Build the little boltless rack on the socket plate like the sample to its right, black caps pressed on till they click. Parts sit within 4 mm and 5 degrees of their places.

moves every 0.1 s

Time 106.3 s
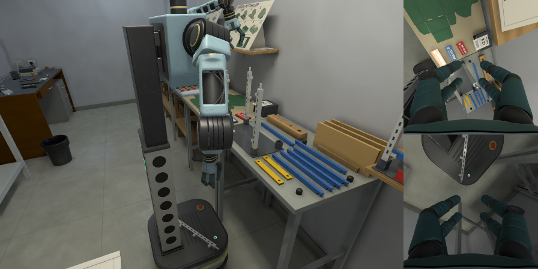C528 R509663440508599506549490587034t519475631i519526631m481525631r481475631e506565374 L550529572529595510596471499032t519524631i519476631m481476631r481523631e467500596

R516500476484518496500
R507499483489514497500
R501499490493509498500
hold
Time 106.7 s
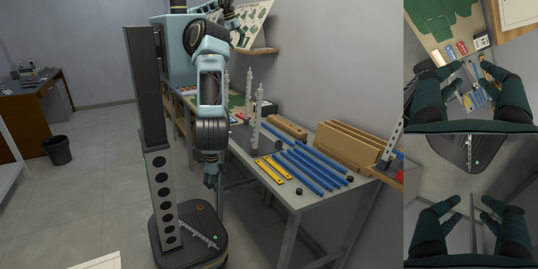C528 R512663434511599492562499579034t519475631i519526631m481525631r481475631e504566375 L550529572529595510596471499032t519524631i519476631m481476631r481523631e467500596

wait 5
R500500500
L500499499
hold
hold
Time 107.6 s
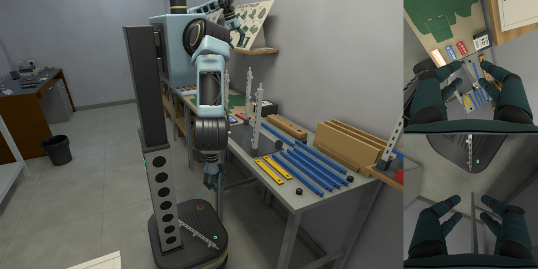C528 R512663434511599491562500578034t519475631i519526631m481525631r481475631e504566375 L550529572529595510596471499032t519524631i519476631m481476631r481523631e467500596

hold
hold
R499501499 L499501498
R499504499e503504500 L499503498e500502500
R499508499e503508500 L499507499e500506500
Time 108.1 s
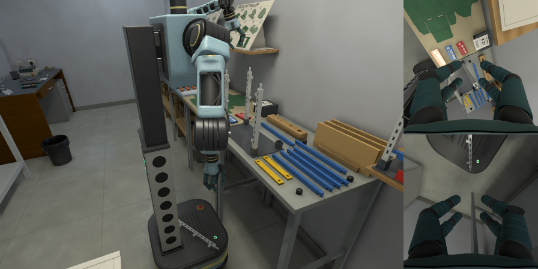C528 R511664434511599492562500579034t519475631i519526631m481525631r481475631e504567375 L550530572529595510596471499032t519524631i519476631m481476631r481523631e467500595

R500512499e502512500 L499511499e500511500
R500516500e501517500 L499515499e500516500
R500520500e500521500 L499520499e500521500
R500525500e500525500 L499524499e500525500
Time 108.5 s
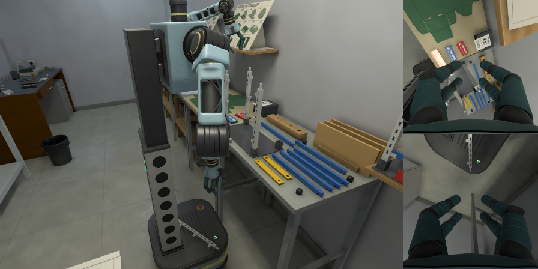C528 R512670434511599491562500579034t519475631i519526631m481525631r481475631e504572375 L550536572529595510596471499032t519524631i519476631m481476631r481523631e467504595

R500529499e500527501 L499528499e500527500
R500532499e499529502 L499532499e499529500
R499531500e499529502 L499531499e499529500
R499530500e500528501 L499530499e500529500
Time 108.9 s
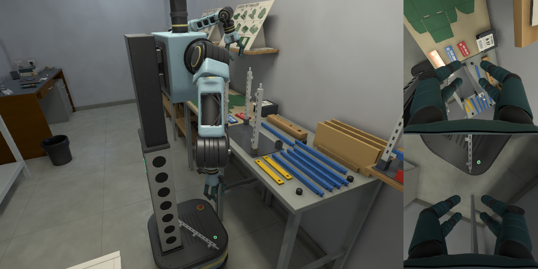C528 R512680434511599492562500578034t519475631i519526631m481525631r481475631e504581376 L550546572529595510596471499032t519524631i519476631m481476631r481523631e467514596

R499528499e500527500 L499527499e500527500
R500527499e500527500 L499526499e500527500
R500527499e500527500 L499526499e500527500
R500526499e500526499 L499525499e500527500
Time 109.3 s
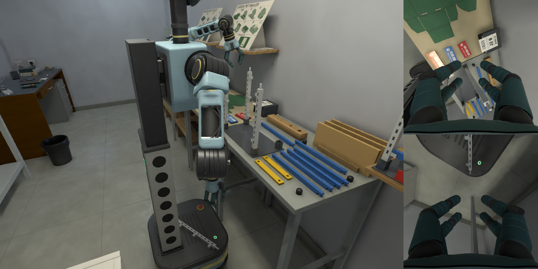C528 R512690434511599491562500579034t519475631i519526631m481525631r481475631e504590376 L550556572529595510596471499032t519524631i519476631m481476631r481523631e467523596

R499526500e500526500 L499526499e500527500
R499526500e500526500 L499525499e500526500
R499525500e500526500 L499525499e500526500
R500525499e500526499 L499524499e500525500
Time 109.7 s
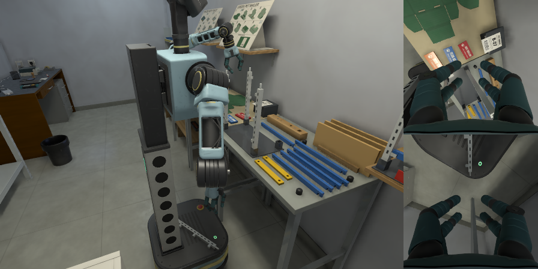C528 R512698434511599492562500579034t519475631i519526631m481525631r481475631e504599376 L550564572529595510596471499032t519524631i519476631m481476631r481523631e467532596

R500526499e500526499 L499526499e500526500
R500527499e500527500 L499526499e500526500
R499526500e500527500 L499526499e500527500
R499527500e500527500 L499527499e500527500
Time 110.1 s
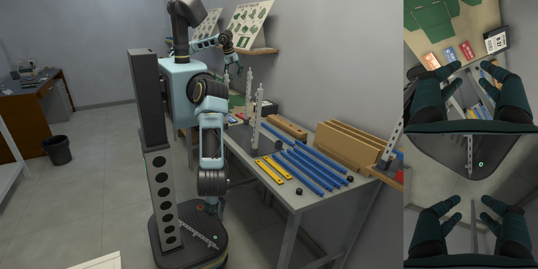C528 R512707434511599492562500579034t519475631i519526631m481525631r481475631e504608376 L550573572529595510596471499032t519524631i519476631m481476631r481523631e467541596

R499527500e500527500 L499526499e500527500
R500527499e500527500 L499526499e501527500
R500527499e500527500 L499526500e500527500
R500527499e500527500 L499526500e500527500
